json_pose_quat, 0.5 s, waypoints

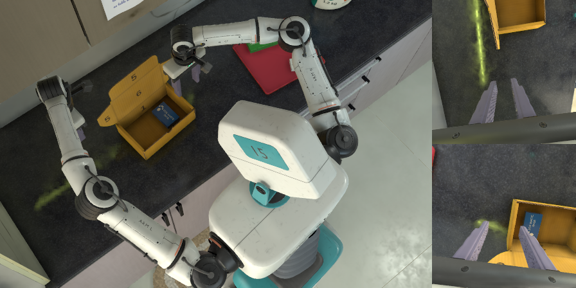R 533 -141 128, 1 0 -100, 2 100 0, 64. L 614 219 191, 0 1 -100, -100 1 0, 30. Base. Camera -131 371 1619, 28 -27 -92, -70 -71 0
{"right": {"position": [0.533, -0.141, 0.128], "rotation": [0.003, 0.008, 1.000, 0.002], "gripper": 0.064}, "left": {"position": [0.614, 0.219, 0.191], "rotation": [0.003, -0.704, 0.710, 0.000], "gripper": 0.030}, "base": [0.000, 0.000, 0.000]}

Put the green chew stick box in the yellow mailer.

{"right": {"position": [0.526, -0.265, 0.124], "rotation": [0.002, 0.273, 0.962, 0.001], "gripper": 0.067}}
